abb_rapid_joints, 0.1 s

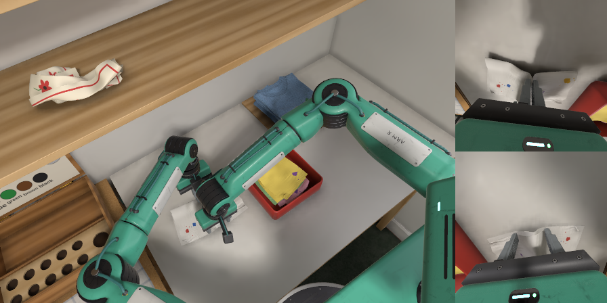R joints 96 -5 -110 88 91 -70 94, 499 155 33, 8 0 -100, 1 100 0, 57. L joints 79 31 -86 85 92 -96 -127, 604 157 43, -25 1 -97, -1 -100 0, 4. Torso joints 550. Base. Camera 134 279 938, 52 -26 -81, -53 -84 -7
T_ROB_R: MoveAbsJ [95.8,-5.1,-109.9,88.4,91.4,-69.9,93.8], vmax, fine, tool0;
T_ROB_R: g_MoveTo 57.1;
T_ROB_L: MoveAbsJ [79.2,31.2,-86.4,84.9,92.3,-95.9,-126.5], vmax, fine, tool0;
T_ROB_L: g_MoveTo 4.2;
Set_torso [550.0];
Set_base [0.0,0.0,0.0];

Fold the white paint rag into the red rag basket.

T_ROB_R: MoveAbsJ [95.6,-5.4,-109.9,87.9,91.3,-69.9,93.5], vmax, fine, tool0;
T_ROB_L: MoveAbsJ [79.6,30.2,-86.1,82.5,94.5,-98.4,-127.5], vmax, fine, tool0;
T_ROB_L: g_MoveTo 0.0;
